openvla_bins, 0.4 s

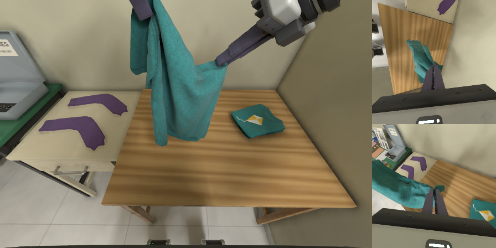R 99 -167 362, -55 18 81, 81 -12 58, 7. L -71 -191 225, 16 20 97, -29 -93 24, 3. Base. Head 0 49. Camera 542, 0 -66 -75

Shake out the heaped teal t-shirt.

120 170 139 118 127 157 16 143 112 124 141 150 165 10 128 128 128 128 128
